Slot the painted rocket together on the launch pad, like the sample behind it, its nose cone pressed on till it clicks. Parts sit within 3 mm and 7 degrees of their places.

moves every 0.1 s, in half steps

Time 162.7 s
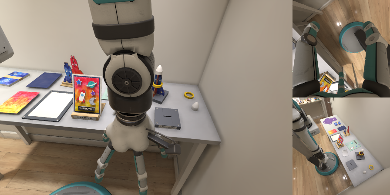C538 R496586299500600501400500492158t500410647i585472647m553573647r447573647l415472647e472424297

R498498501
Rt500504500i496501500m498497500r502497500l504501500
R497498502t500507500i493502500m496494500r504494500l507502500
R497498502500498500500t500510500i491503500m494492500r506492500l509503500
Rt500510500i490503500m494491500r506491500l510503500
R498500501t500509500i490504500m494491500r506491500l510504500
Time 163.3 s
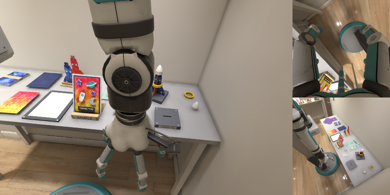C538 R496586299500600501400500491143t500420647i576475647m547564647r453564647l424475647e471424297

Rt500506500i490504500m494491500r506491500l510504500
Rt500505500i490504500m493491500r507491500l510504500
R498498501t500505500i490503500m493491500r507491500l510503500
Rt500507500i489503500m493491500r507491500l511503500
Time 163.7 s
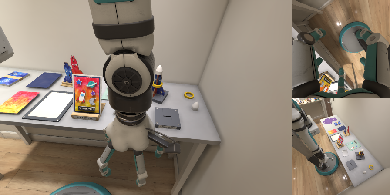C538 R496586299500600502400500491121t500428647i564480647m539554647r461554647l436480647e472424297

R497496502t500508500i489503500m493491500r507491500l511503500
Rt500508500i489503500m493491500r507491500l511503500
Rt500508500i489503500m493491500r507491500l511504500
Rt500509500i489504500m493490500r507490500l511504500
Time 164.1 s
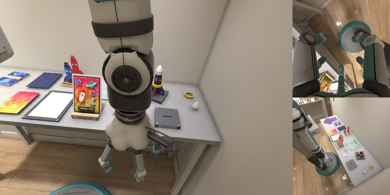C538 R496585299500600501400500491097t500438647i552483647m531543647r469543647l448483647e471424297

Rt500509500i489504500m493490500r507490500l511504500
Rt500509500i489504500m493490500r507490500l511504500
Rt500510500i488504500m493490500r507490500l512504500 B501499500
Rt500510500i488504500m493490500r507490500l512504500 B504492500
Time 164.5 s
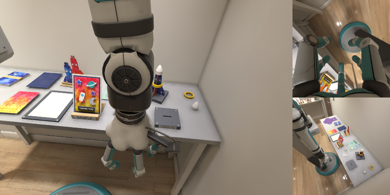C538 R496585299500600502400500491071t500449647i539487647m523532647r477532647l461488647e471424297

Rt500511500i488504500m493490500r507490500l512504500 B509479500
Rt500511499i488504499m493490499r507490499l512504499 B515465500
Rt500512499i488504499m493490499r507490499l512504499 B520454500
Rt500512500i494502500m496495500r504495500l506502500 B523447500
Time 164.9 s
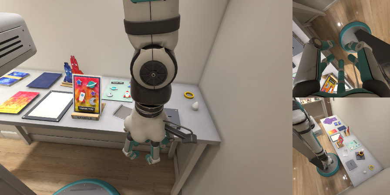C538 R508585306500600502400500491044t500462646i525492647m515521647r485521647l475492647e484424304

Rt500512500i495502500m497496500r503496500l505501500 B524445500
Rt500511500 B523448500
Rt500502499i497501499m498497499r502497499l503501499 B520455500
Rt500508496i486504493m491488493r509488493l514505493 B516466500
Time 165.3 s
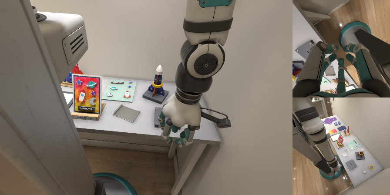C538 R530586318500600501400500491029t500475646i521494647m513517647r487517647l479493647e505424316

Rt500501500i499500500m500499500r500499500l501500500 B510479500
Rt500503501i502499501m501502501r499502501 B504492500
Rm504506503r496506503
Rt500502499i497501498m498498498r502498498l503501498
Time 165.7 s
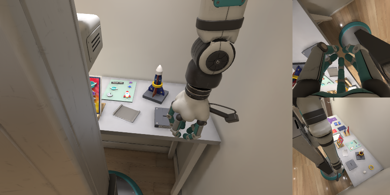C538 R535585321500600501400500491025t500477646i519494646m511516646r489516646l482494646e510423319

Rt500511494i484505491m490486491r510486491l516506491
Rt500501501i501500501m501501501r499501501l498500501
Rt500499502l494498503
hold
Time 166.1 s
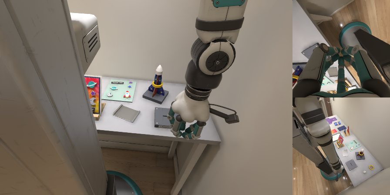C538 R535585321500600502400500491018t500481646i515495645m509513645r491513645l485495645e510424319

hold
R497498502
R493496514500494500500
R484494530500484500500
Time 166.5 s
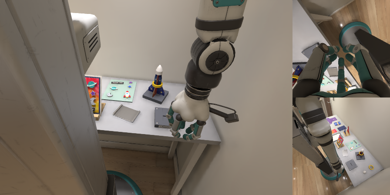C538 R535585322500600502401500489025t500479647i519494647m512516647r488516647l480494647e510424320

R472488555500470500500
R465484577500458500500
R458482587500450500500
R456482585500448500500
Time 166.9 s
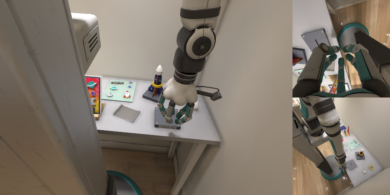C538 R528582336499600501408500462025t500479647i519494647m512516647r488517647l480493647e505421330

R455484579500446500500
R455484576500446500500
R455484572500446500500
R457484568503448501500
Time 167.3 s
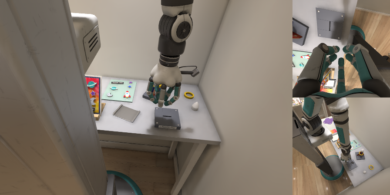C538 R519579353500600500430500429025t500479647i519494647m512516647r488517647l480493647e497418342

R457486565503448501500
R456486564500448500500
R456486559500446500500
R456486556501446502500
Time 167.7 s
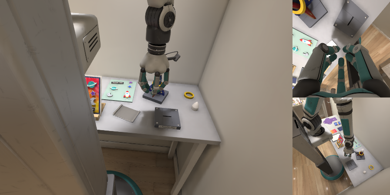C538 R509576367500600500463500407025t500479647i519494647m512516647r488517647l480493647e489415350

R455486555501448502500
R457486554500448500500
R456486552500446500500
R456488552501446502500
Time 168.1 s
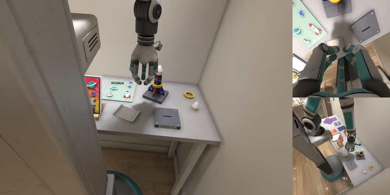C538 R500574378500600499502499400025t500479647i519494647m512516647r488517647l480493647e480414355

R454488550501448502500
R455488548501448502500
R453486544501448502500
R453486544500446500500
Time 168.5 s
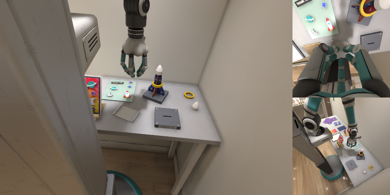C538 R490571389499600499540499408025t500479647i519494647m512516647r488517647l480493647e473413359

R453488544502446499500
R452488543501448502500
R452488540501448502500
R452486540501446502500
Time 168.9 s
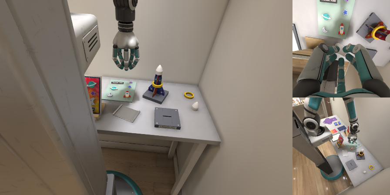C538 R480569399500600499573499431025t500479647i519494647m512516647r488517647l480493647e465412362

R449486539500446500500
R448488538500448500500
R447490536501448502500
R447490536501448502500
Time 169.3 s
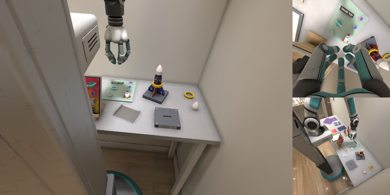C538 R469566407500600499594499465025t500479647i519494647m512516647r488517647l480493647e458412364

R447492536501446502500
R444496536501446502500
R443498534500448500500
R440500533500448500500
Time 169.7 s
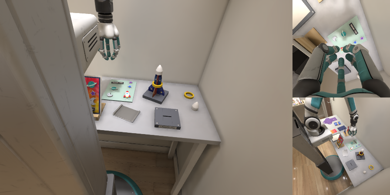C538 R457566416501600499600499504025t500479647i519494647m512516647r488517647l480493647e452414367

R440504533501446502500
R439506532501446502500
R438506533501448502500
R435508532500448500500
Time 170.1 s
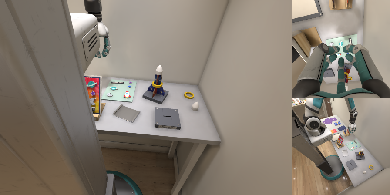C538 R443567423501600500590500543025t500479647i519494647m512516647r488517647l480493647e445417371

R432508532500448500500
R428508530501446502500
R425506529499446503500
R424506530498448501500
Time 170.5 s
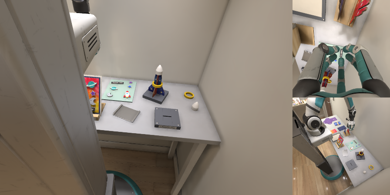C538 R427569430501600499567500575025t500479647i519494647m512516647r488517647l480493647e436421375

R419508531501448502500
R415510529501448502500
R413510525501448502500
R415510524501452502500
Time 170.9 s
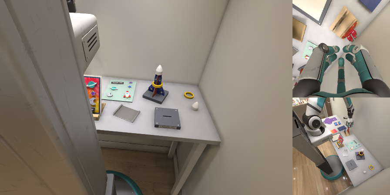C538 R409571437501600499533500594025t500479647i519494647m512516647r488517647l480493647e427427379

R435508518501466502500
R459506511500480500500
R483502504501490502500
hold
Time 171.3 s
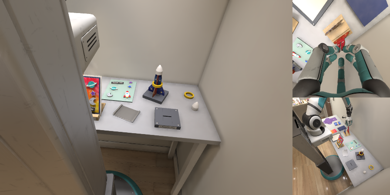C538 R398573440501600500515500599025t500479647i519494647m512517647r488517647l480493647e421431380

hold
hold
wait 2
R505498497
hold
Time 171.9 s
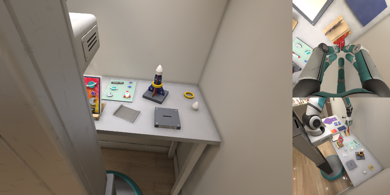C538 R399573440500600500515500599025t500479647i519494647m512517647r488517647l480493647e422430380

R505498497
hold
hold
R502502496
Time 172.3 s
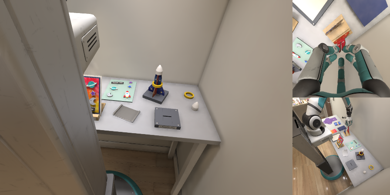C538 R399573439500600500515500599025t500479647i519494647m512517647r488517647l480493647e422430380

R502510496
R502522496
R502530496t500502500i498501500m499498500r501498500l502501500
R502526496t500505500i495502500m497496500r503496500l505502500
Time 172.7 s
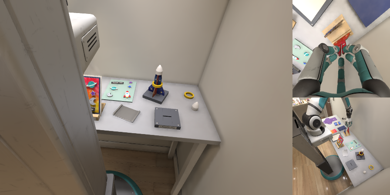C538 R399578439500600500515500599024t500480647i519494647m512516647r488516647l481494647e421433382

R502516499500500500500
Rt500505500i494502500m497496500r503496500l505502500
Rt500505500i494501500m497495500r503495500l505502500
R503498498t500505500i494501500m497496500r503495500l505502500
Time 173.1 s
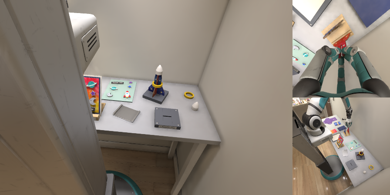C538 R399580439500600500515500599013t500486647i514495648m509512647r491512648l485495648e421435383

Rt500505500i499500499r501499499l501500499
Rt500505500m499500499
Rt500505500m500500499
Rt500506499
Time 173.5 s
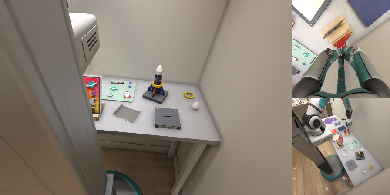C538 R399580439500600500515500599009t500491647i514495647m508512647r492512647l485495647e421435383

Rt500502498i496502498m498496498r502497498l503501498
Rt500504496i491503495m494491495r505493496l508503496
Rt500507495i486504492m491487492r508489493l513505493
Rt500502499i494502497m497495497r503496498l505502498
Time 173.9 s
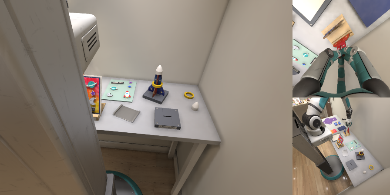C538 R399580439500600500515500599004t500493645i513495646m507510646r493510646l487495646e421435383

R501496497t500505497i489504494m494491494r505492495l510504495
R501486497t500509494i484506490m491487490r508488491l515506491
R503472498
R511456495t500508495i485506491m491487491r508488492
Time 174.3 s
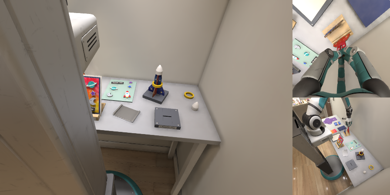C538 R399576439500600500515500599003t500494645i512495646m506509646r493510645l488495646e421433382

R523444487
R544432475
R563428464
R574428459l513507491
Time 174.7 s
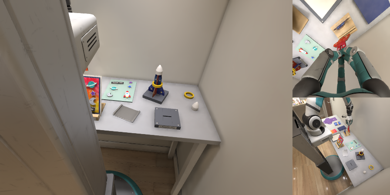C538 R409562433500600500515500599003t500494645i512495646m506509646r493510646l488495646e427422374

R576428458499498498500m492487491
R576426458
R576426458500498500500l513507492
R576428458498498501500i485507491
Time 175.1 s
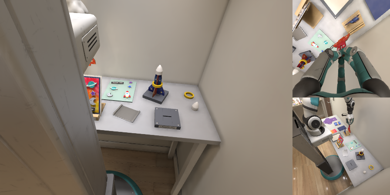C538 R425547425500600501514499599003t500494645i512495646m506509646r493510646l488495646e437409360

R576428458
R576430458499498498500
R579434456
R585450451499498498500
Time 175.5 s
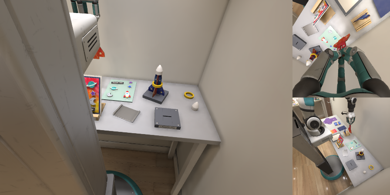C538 R441533416500600500513500599003t500494645i512495646m506509646r493510646l488495646e445401343

R592468450
R597484446499498498500
R599494447499496498500
R599502447
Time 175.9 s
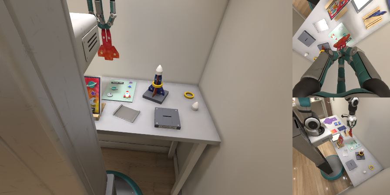C538 R461530405500600500511500599003t500494645i512495646m506509646r493510646l488495646e449398332

R598510448499498498500
R597520446
R595530447499498498500l513508491
R592540450
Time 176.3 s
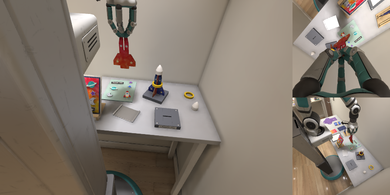C538 R481535393499600500509500600003t500494645i512495646m506509646r493510646l488495646e452398329

R588550452499498498500
R587556453499496498500
R585558454i486508490
R585560454
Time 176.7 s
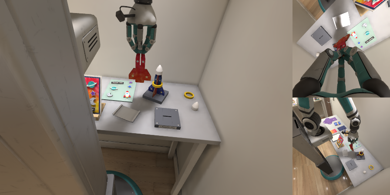C538 R499546383499600499507501600003t500494645i512495646m506509646r493510646l488495646e462400336

R585560454501498497500m493487491
R585558454
R585558454i486508491l513508492
R585558454499498498500
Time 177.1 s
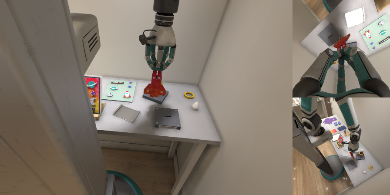C538 R517559374500600500506500600003t500494645i512495646m506509646r493510646l488495646e477406342

R583558455
R577558457
R566556462
R540546477
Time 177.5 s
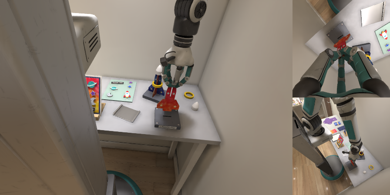C538 R532571365500600500506500600003t500494645i512495646m506509646r493510646l488495646e493415343

R514536493
R502520499
hold
hold
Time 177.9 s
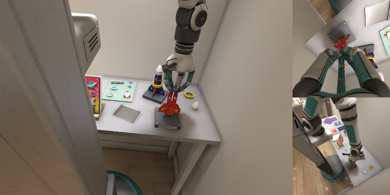C538 R533575365500600499506501600003t500494645i512495646m506509646r493510646l488495646e497419345

R497498499
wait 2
R497498499
R496500501
hold
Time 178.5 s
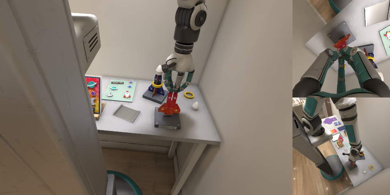C538 R533575365500600499506501600003t500494645i512495646m506509646r493510646l488495646e497419345

Rl513509491
hold
Rr507487491
R496502498
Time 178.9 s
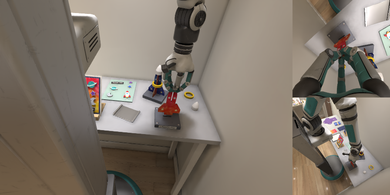C538 R533575365500600499506501600003t500494645i512495646m506509646r493510646l488495646e497419345

R494508495500502500500
R493510493i486509490
R495506496500502500500
R499504498
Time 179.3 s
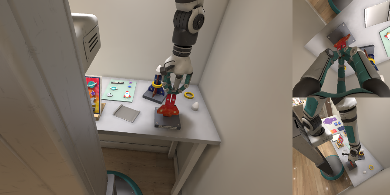C538 R532577364500600499507501600003t500494645i512495646m506510646r493510646l488495646e498420345

R500504500
R499504498
R497502499
hold
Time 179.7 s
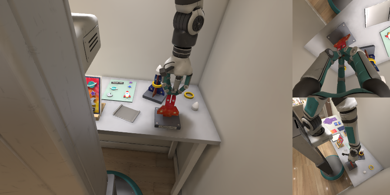C538 R532578365500600499507501600003t500494645i512495646m506510646r493510646l488495646e499420346

Ri486509491
hold
R500502500
R501510502
R501516502498500501500
R501518502
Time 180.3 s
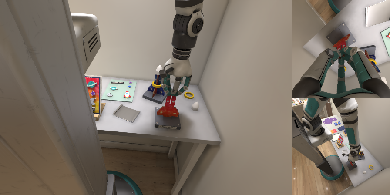C538 R532579365500600499507501600003t500494645i512495646m506510646r493510646l488495646e500422347

R499512503m494486491
R498506501
hold
hold
R499502498t500504498i493505496m497493496r503493496l507505496
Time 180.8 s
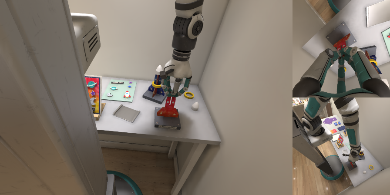C538 R532581365500600499507501600003t500494645i512495646m506509646r494510645l488495646e501423347

R499498498t500500501i499500500m500499500r500499500l501500500
Rt500499500i501500500m500501500r500501500l499500500
hold
Rt500499499i500500499m500500499r500500499l499500499
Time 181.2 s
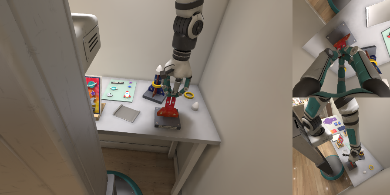C538 R532580365500600498507502600007t500493645i514495647m507511647r493512646l486494646e501423347

Rt500499499i501500499m501500499r499500499
Rt500495500i504499500m503504500r497504500l496499500
Rt500489501i507498500m506508500r493508500l493499500
Rt500489502i505499500m506507500l493499500
Rt500491501m503503500r496504501l495499500
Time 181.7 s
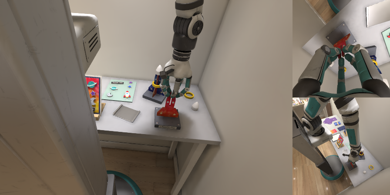C538 R532581365500600498507502600022t500484646i519493647m512517646r488517645l481493646e501423347

R497496499r500500501l499500501
R497484499t500498500
R497468499
R489448502
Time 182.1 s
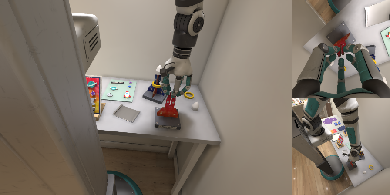C538 R532577365500600499507501600026t500479646i520493647m513517646r487517647l479493647e499421346

R474438508498502501500
R444450521
R414470534
R398484543
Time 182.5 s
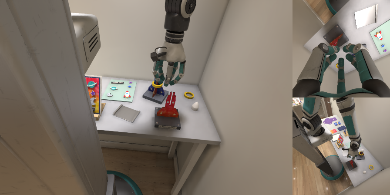C538 R521567370499600498508502600026t500479646i520493647m512517646r488517646l479493647e487412345

R395490545503502501500
R395494545
R396494542
R396494542501502502500
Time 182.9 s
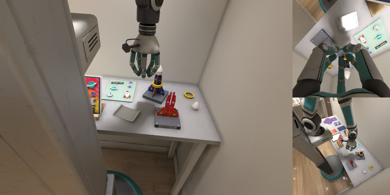C538 R499566379500600498509502600026t500479646i520493647m512517646r488517646l479493647e475409350

R394494543
R395494545501502502500
R395494545501502502500
R397496544501502502500
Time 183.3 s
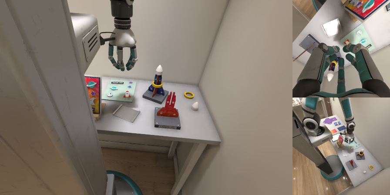C538 R477565389500600498510502599026t500479646i520493647m512517646r488517646l479493647e463407354

R397496544501502502500
R395498545501502502500
R395500545501502502500
R397500544501502502500
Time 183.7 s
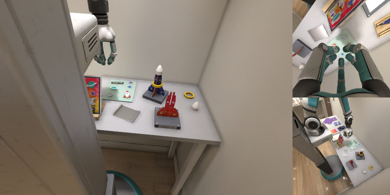C538 R455564398501600499512501599026t500479646i520493647m512517646r488517646l479493647e451408359

R397500544501502502500
R395498545501502502500
R395500545502502503500
R397506544502502503500
